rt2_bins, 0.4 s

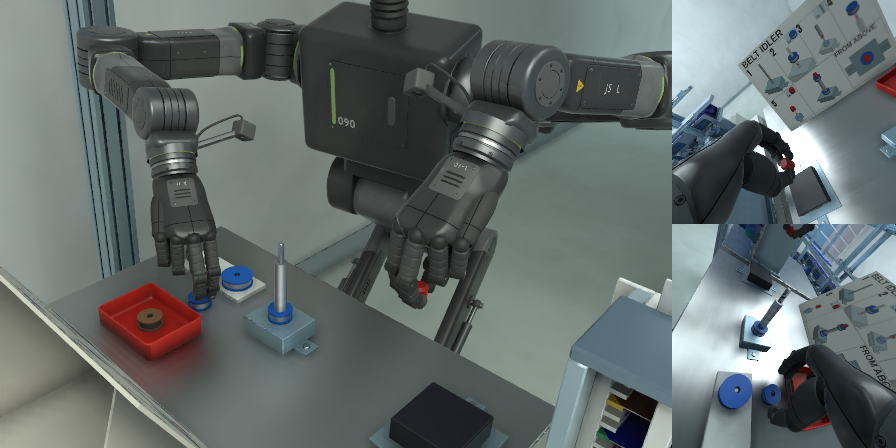R 567 2 43, 3 3 -100, 64 77 4, 47, tips 15 15 124, 24 78 126, 6 78 125, -10 40 66, -21 39 60. L 614 329 183, 0 0 -100, -98 19 0, 9, tips 15 -34 124, 24 -59 125, 6 -59 125, -10 -43 56, -22 -42 51. Camera 1181 540 588, -76 -42 -49, -50 86 5

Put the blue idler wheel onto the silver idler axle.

0 128 128 110 128 128 131 164 128 132 128 128 125 128 128 124 128 128 128 129 128 128 128 128 128 128 128 128 128 255 128 128 128 128 128 128 128 128 128 128 128 128 128 128 128
